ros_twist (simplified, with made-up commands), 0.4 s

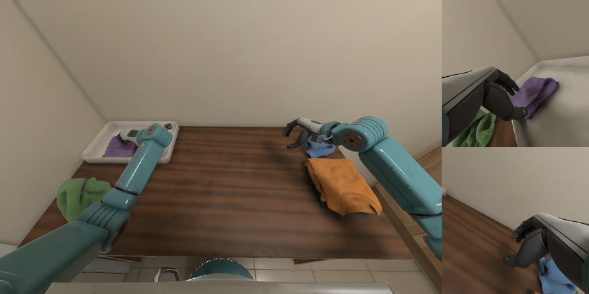R 537 -254 952, 16 34 -93, 99 0 17, 41, tips 15 19 124, 21 75 125, 4 75 125. L 579 377 882, 21 42 -88, -18 -87 -46, 41, tips 15 -19 124, 21 -75 125, 4 -75 125. Base. Head 0 49. Camera 149 0 1352, 66 0 -75, 0 -100 0

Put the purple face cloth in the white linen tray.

right_twist: {linear: {x: 0.000, y: 0.000, z: 0.000}, angular: {x: 0.00, y: 0.00, z: 0.00}}
right_gripper: {position: 0.041}
right_thumb: {thumb_x: 0.000, thumb_y: 0.000, thumb_z: 0.000}
right_index: {index_x: 0.000, index_y: 0.000, index_z: 0.000}
right_middle: {middle_x: 0.000, middle_y: 0.000, middle_z: 0.000}
left_twist: {linear: {x: -0.001, y: -0.004, z: 0.008}, angular: {x: -0.02, y: 0.01, z: -0.02}}
left_gripper: {position: 0.044}
left_thumb: {thumb_x: 0.000, thumb_y: 0.007, thumb_z: 0.000}
left_index: {index_x: 0.000, index_y: -0.006, index_z: 0.000}
left_middle: {middle_x: 0.000, middle_y: -0.006, middle_z: 0.000}
cmd_vel: {linear: {x: 0.000, y: 0.000}, angular: {z: 0.000}}
head: {pan: 0.00, tilt: 0.00}
